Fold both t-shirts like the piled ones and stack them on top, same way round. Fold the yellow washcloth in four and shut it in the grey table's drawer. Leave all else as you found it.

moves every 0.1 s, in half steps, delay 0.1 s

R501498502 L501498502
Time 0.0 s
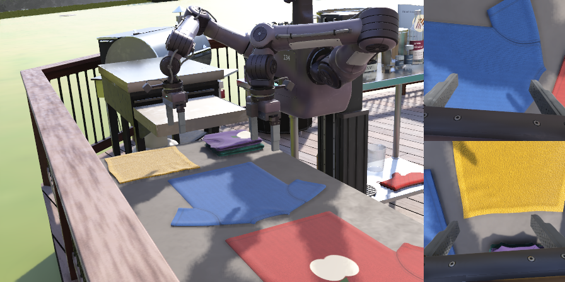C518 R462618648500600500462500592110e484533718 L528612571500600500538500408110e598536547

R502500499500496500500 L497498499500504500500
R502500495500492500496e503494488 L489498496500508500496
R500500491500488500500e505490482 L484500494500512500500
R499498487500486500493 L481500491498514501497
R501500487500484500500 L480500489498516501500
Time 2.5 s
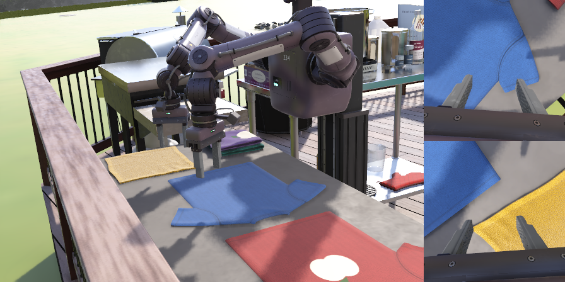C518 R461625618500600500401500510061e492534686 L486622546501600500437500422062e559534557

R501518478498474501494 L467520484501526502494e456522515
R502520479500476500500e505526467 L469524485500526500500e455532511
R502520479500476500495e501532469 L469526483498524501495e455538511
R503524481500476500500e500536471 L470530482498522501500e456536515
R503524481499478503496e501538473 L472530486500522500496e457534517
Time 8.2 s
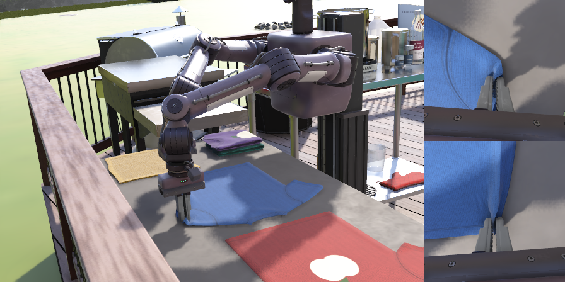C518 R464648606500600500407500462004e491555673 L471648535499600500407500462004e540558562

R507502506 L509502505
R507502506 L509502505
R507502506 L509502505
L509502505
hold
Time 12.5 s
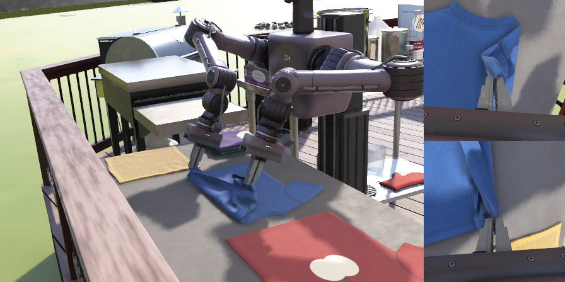C518 R474641610460590483417456466004e488543685 L515635554458589483418455466004e614568543

R504506505498500505500 L517522510497500503500
R504508505498500505500 L517520508497500503500
R506508504498500505500 L514518507498500505500
R506508504498500505500 L511518506
R503508503498500505500 L511518506499500503500
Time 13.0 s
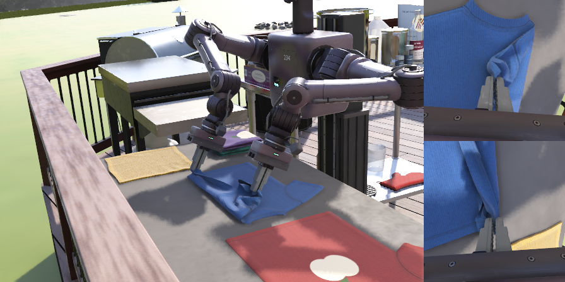C518 R476643610455588482419452466004e488544684 L519641555455587481419451466004e620573545

R502506504 L510514507499500503500
R502502504499500503500 L506508504499500503500
hold
hold
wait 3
R500498500 L498498501
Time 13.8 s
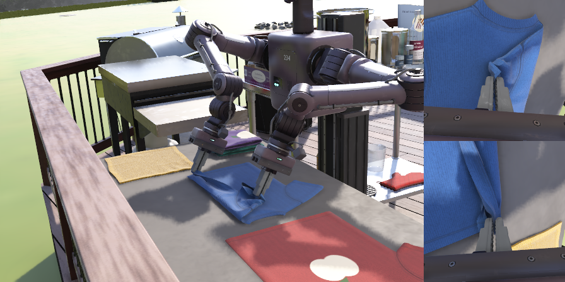C518 R476644610454587481420450467004e488544683 L520644556454587481420450467004e623575546

hold
L499498503
hold
hold
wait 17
R498502501 L498502501
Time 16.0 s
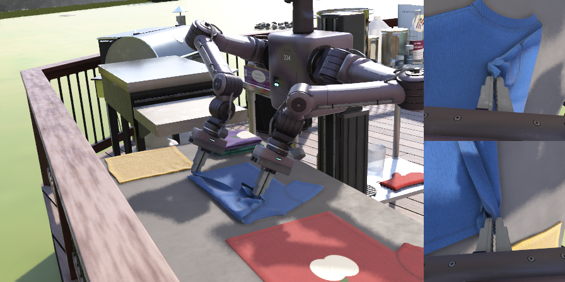C518 R476644610454587481420450467004e488544683 L520644556454587481420450467004e622574546

R498504501499500498510 L497506499500500500510
R498502501502500495508 L498504501502500495509
R499496503504500489518 L499500503504500489519
R502496504505500487500 L501496502505500487500
R504496505506500484528 L506494504506500484519
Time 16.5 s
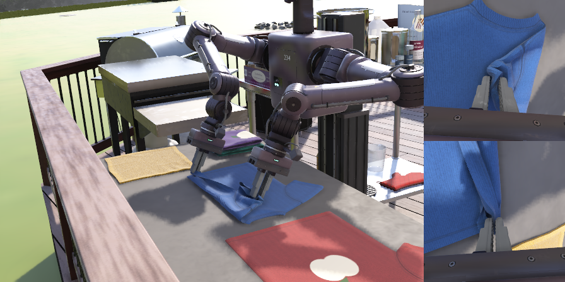C518 R475644610460590483417457465012e487545684 L519645555460590484417457466018e616570543

R509494505507500482500 L510492507507500482500
R514494507506500480523 L514494507508500479508
R519498509508500479500 L517496508508500479500
R520498511509500481500 L520496511508500479500e468486492
R525496511509500481500 L525496511508500479500
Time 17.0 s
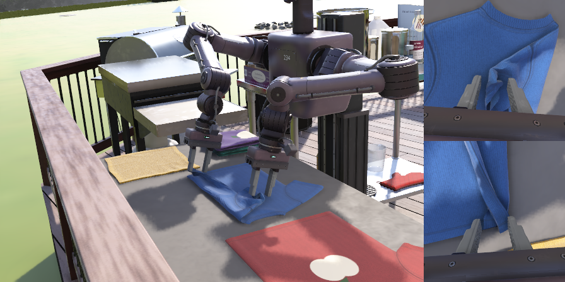C518 R479644612478597491410476463040e486546685 L523644557478597491410476463040e607565541

R530494513508500479500e501500497 L530496513508500479500
R533488516507500482500 L531486515507500482500
R531480517508500483500 L533478516508500483500
R531470515507500482500 L531470517508500483500e486472502
R527462512506500484500 L526464515506500484500e485446505
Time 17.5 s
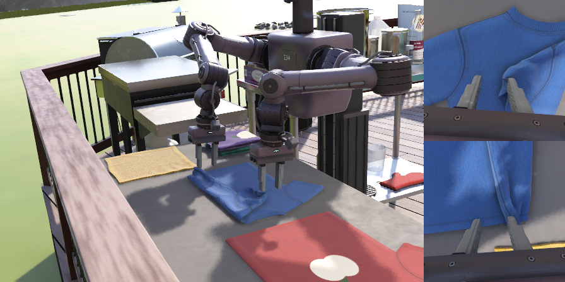C518 R487639615496600498408496462040e486545686 L531640560495600499408495462040e603560541

R520458511503500492500 L519456509502500490500e491448509
R515458509e511472504 L516456506e504458509
R510472507e511478500 L511472504e505474507
Re505494496
L501500502
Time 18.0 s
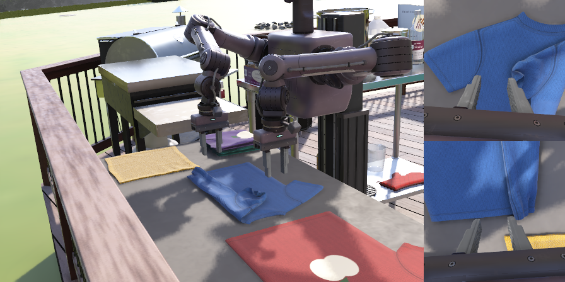C518 R491631616499600500408499462040e487540688 L535631562500600500408500462040e604552543

hold
hold
hold
hold
L502498504
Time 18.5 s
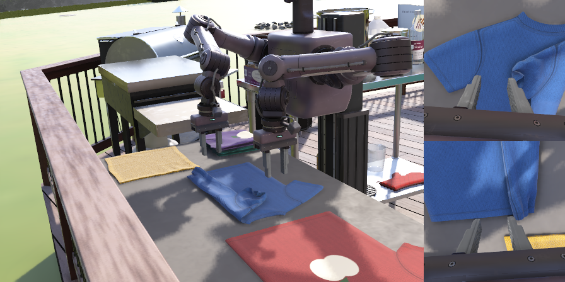C518 R490632616499600500408499462040e487540688 L534632562500600500408500462040e604552542

L502498504
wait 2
R501500502
hold
Re499494494 L501500502e493486499
Re499488492 Le493478499
Re498488490 Le490474498
R502502504e496490491 Le490472498
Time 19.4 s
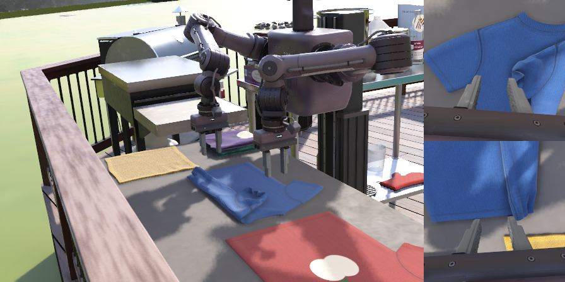C518 R490632616499600500408499462040e487537687 L534632562500600500408500462040e603548542

Re495486489 Le490468498
Re495486489 Le488466497
Re497486488 Le486464498
Re498484490 Le486464498
Re498484490 Le486468498
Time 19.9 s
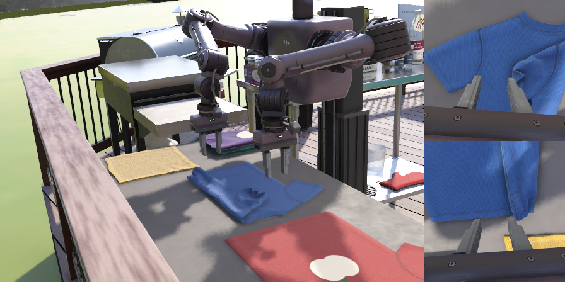C518 R490632616500600500408500462040e486533685 L534632562500600500408500462040e601539542

Re500486489 Le486470498
Re500488489 Le486472498
Re500490491 Le488476497
R502496504e499492494 L503496503e488480499
Re499494494 Le494486501
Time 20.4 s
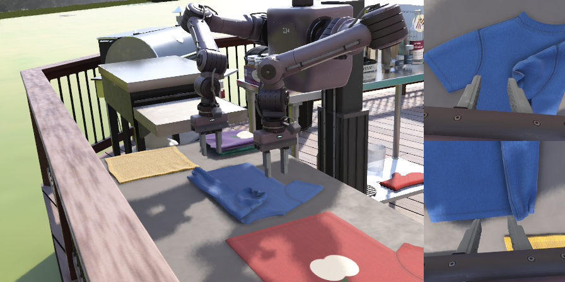C518 R490632616499600500408499462040e485529683 L534632562500600500408500462040e599532541

hold
hold
R501498502
hold
hold
R512498508 L512498508
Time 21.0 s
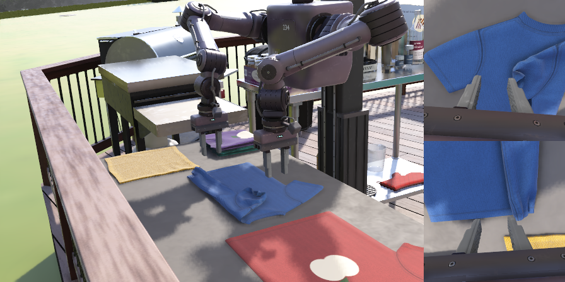C518 R490632616499600500408499462040e485528683 L535632562500600500408500462040e598531541

R523498512500500500497 L523498512500500500497
R531498515 L531498515e526528499
R536500517 L535498515e531536501
R538502516 L538502516e538534503
R539502518 L539502518e537534505
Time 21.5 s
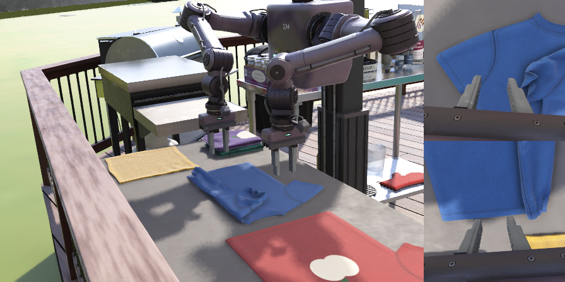C518 R499632619499600500408499462037e484528684 L543632565500600500408500462037e608540541

R539502520 L541502519e536530508
R539504520499500498496 L540504517500500500496
R539506518 L539506518
R535508515 L538508516
R533508516 L535508515e530512509
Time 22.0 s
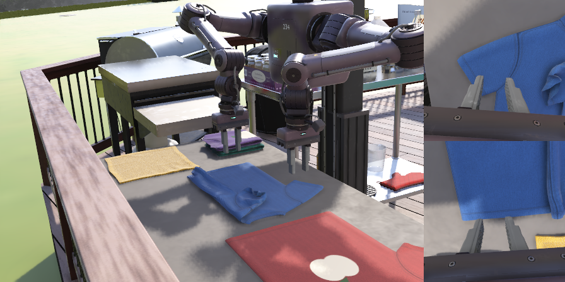C518 R509634624500600499408500462033e484530685 L553634569500600500408500462033e620548545

R531510515 L532510514e522500510
R528516514 L530516513
R525524513500500500497 L525522511500500500497
R520528511500500500497 L522526510
R517528508 L521528508e505490502
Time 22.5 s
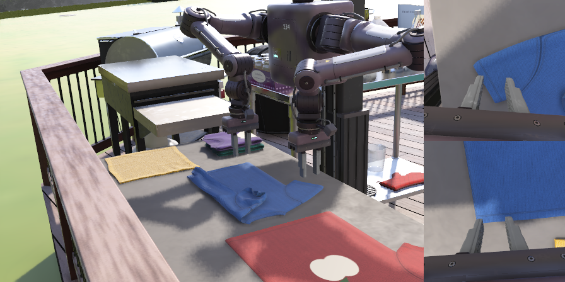C518 R516639627500600500408500462033e484534683 L561639572500600501408500462033e627549548

R514524507 L516524506498500501500e501488502
R511522506 L512520508
R506512504 L507510506
L503502503
hold
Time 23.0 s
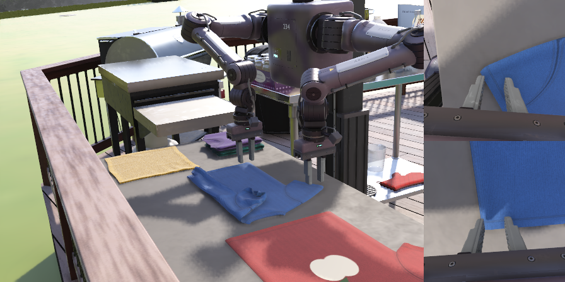C518 R518644628500600500408500462030e484537682 L564644573500600500408500462030e627548548

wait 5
L499498503
hold
L500500500
hold
hold
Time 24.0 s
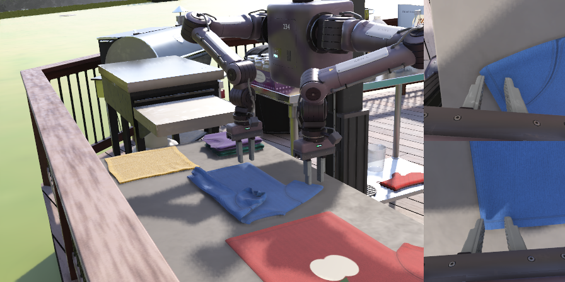C518 R518644628500600500408500462030e484537682 L563644573500600500408500462030e627548548

R502502504 L502502504
R502506504 L503504503
R503510503 L505508502
R504510505 L505510502
R504510505 L505510502
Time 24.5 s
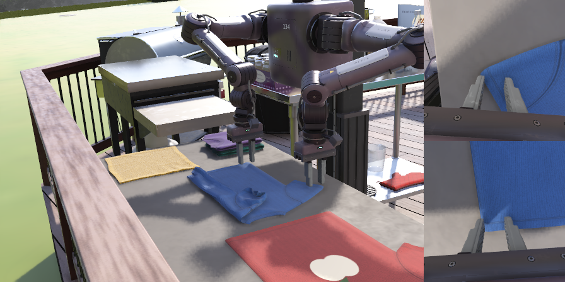C518 R519646628500600500408500462030e484538681 L564646573500600500408500462030e627548548

R504510505e504502494 L503510501
R504510505 L503508501e491494495
R502506504 L505506502e492490497
R501504502 L503504503e496496500
R502502504500500500493 L501502502500500500493e497502499
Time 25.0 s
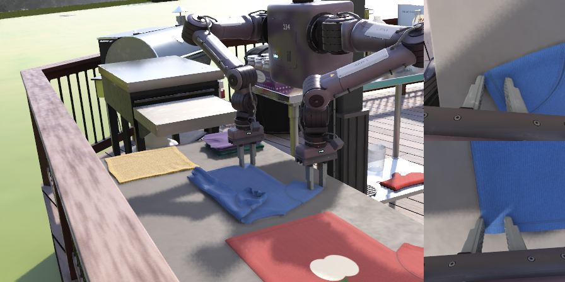C518 R519648628500600500408500462030e485538680 L565648573500600500408500462030e627547548

R499502503 L500502500
R498502501500500500490 L498502501500500500490
R496502500 L496502500
R494502501 L496502500500500500493
R496502502500500500490 L495502498
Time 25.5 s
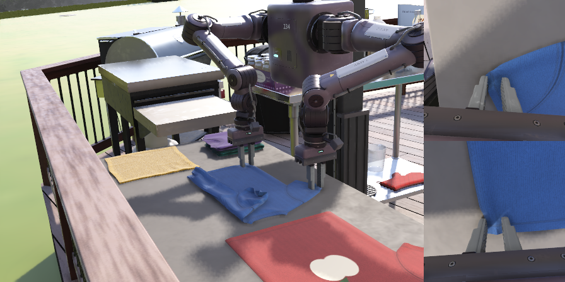C518 R519648628500600499408500462020e485538681 L564648573500600500408500462014e626547547

R496502502500500500490 L496502500500500500496
R496502502 L495502498
R496502500502500499496 L495502498500500500497
R494502501 L493502499
R494502501 L496502500500500500495
